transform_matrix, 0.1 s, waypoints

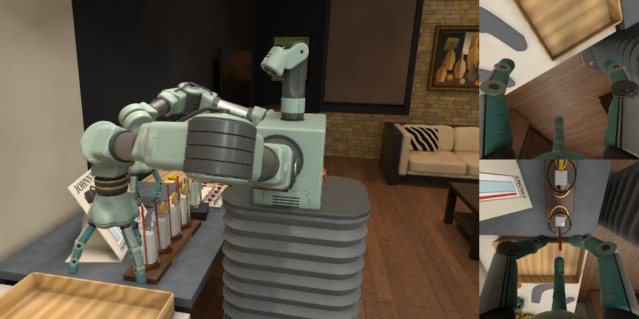R 453 71 257, 0 -5 -100, -88 47 -2, 41, tips 0 -29 146, 24 14 146, -24 14 147. L 319 440 272, 0 0 -100, 0 -100 0, 142, tips 0 82 147, 71 -41 147, -71 -41 147. Base. Camera -65 1047 670, 21 -94 -26, -97 -22 1
right matrix: -0.470 -0.883 0.000 0.453 -0.881 0.470 -0.052 0.071 0.046 -0.024 -0.999 0.257; gripper: 0.041; thumb: 0.000 -0.029 0.146; index: 0.024 0.014 0.146; middle: -0.024 0.014 0.147
left matrix: 1.000 0.000 -0.002 0.319 0.000 -1.000 -0.002 0.440 -0.002 0.002 -1.000 0.272; gripper: 0.142; thumb: 0.000 0.082 0.147; index: 0.071 -0.041 0.147; middle: -0.071 -0.041 0.147
base: 0.000 0.000 0.000

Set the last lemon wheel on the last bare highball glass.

right matrix: -0.281 -0.960 0.005 0.461 -0.959 0.281 -0.041 -0.009 0.038 -0.016 -0.999 0.277; gripper: 0.046; thumb: 0.000 -0.031 0.146; index: 0.027 0.015 0.146; middle: -0.027 0.016 0.147
left matrix: 1.000 0.000 -0.002 0.319 0.000 -1.000 -0.001 0.439 -0.002 0.001 -1.000 0.271
base: 0.000 0.001 0.000
